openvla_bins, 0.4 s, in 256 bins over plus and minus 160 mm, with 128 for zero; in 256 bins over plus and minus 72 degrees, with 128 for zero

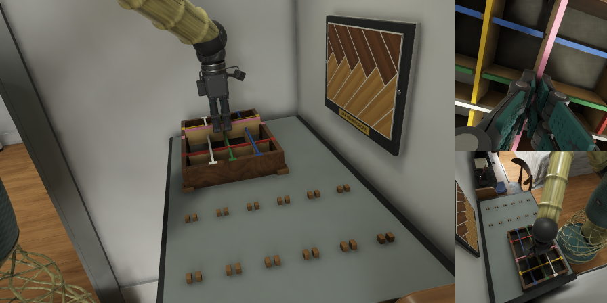R -16 -75 864, 13 88 45, 13 44 -89, 4. Camera 410, -13 -88 -45

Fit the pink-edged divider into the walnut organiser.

129 135 131 128 128 128 0
